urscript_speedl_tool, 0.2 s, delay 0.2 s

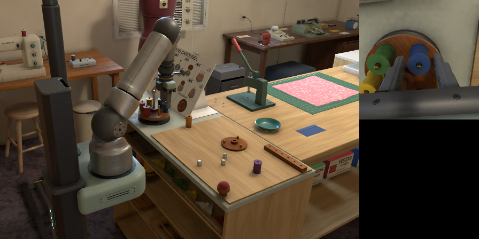R -47 701 1617, 0 100 0, 52 0 -85, 42. Base. Camera 786, 1 44 90, 100 -3 0

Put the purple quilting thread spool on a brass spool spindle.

speedl(in_tool([0.000, 0.000, -0.057, 0.00, 0.00, 0.00]), a=5)
rq_move(159)
set_base([0.000, 0.000, 0.00])
